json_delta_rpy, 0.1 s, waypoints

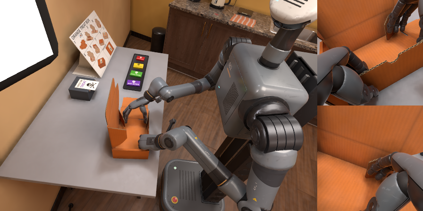R 472 -65 42, -3 40 -91, 100 9 1, 82, tips 18 -3 124, 28 96 125, 6 96 125, -17 96 121. L 394 56 30, -3 -32 -95, -100 -2 4, 0, tips 17 -38 123, 24 -51 123, 6 -50 123, -13 -49 120. Base. Camera 400 525 804, -4 -69 -73, -99 -7 12

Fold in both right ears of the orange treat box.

{"right": {"position": {"x": 7.2, "y": -25.5, "z": 5.1}, "rotation": {"roll": 0.0, "pitch": 0.1, "yaw": -0.1}, "grip": 0.77, "thumb": {"thumb_x": -0.5, "thumb_y": 4.1, "thumb_z": 0.0}, "index": {"index_x": 0.1, "index_y": -4.3, "index_z": 0.0}, "middle": {"middle_x": 0.0, "middle_y": -4.6, "middle_z": 0.0}, "ring": {"ring_x": 1.0, "ring_y": -9.0, "ring_z": 0.0}}, "left": {"position": {"x": -0.1, "y": -0.1, "z": -9.6}, "rotation": {"roll": 0.3, "pitch": 0.6, "yaw": 0.1}, "thumb": {"thumb_x": 5.8, "thumb_y": -36.1, "thumb_z": -19.0}, "index": {"index_x": -0.9, "index_y": 15.7, "index_z": -8.3}, "middle": {"middle_x": 0.0, "middle_y": 8.8, "middle_z": -4.5}, "ring": {"ring_x": 0.3, "ring_y": 4.2, "ring_z": -2.3}}, "base": {"forward": 0.5, "left": 0.0, "turn_left": 0.0}}
